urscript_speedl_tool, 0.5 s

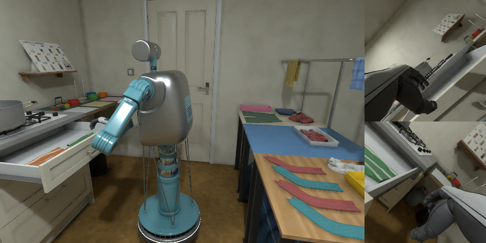R -516 414 1658, -6 100 1, -98 -6 18, 70, tips 15 5 124, 21 89 126, 4 89 125. L -528 408 1158, -68 72 12, 71 69 -13, 42, tips 15 -18 125, 21 -75 126, 4 -75 125. Base. Camera 1322, 0 29 96, 100 0 0

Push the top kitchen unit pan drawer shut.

speedl(in_tool([0.000, 0.000, 0.000, 0.00, 0.00, 0.00]), a=5) # right
rq_move(69) # right
set_thumb([0.000, 0.000, 0.000]) # right
set_index([0.000, 0.000, 0.000]) # right
set_middle([0.000, 0.000, 0.000]) # right
speedl(in_tool([0.000, 0.056, -0.026, 0.42, 0.01, 0.00]), a=5) # left
rq_move(144) # left
set_thumb([0.000, 0.000, 0.000]) # left
set_index([0.000, 0.000, 0.000]) # left
set_middle([0.000, 0.000, 0.000]) # left
set_base([0.000, 0.000, 0.000])
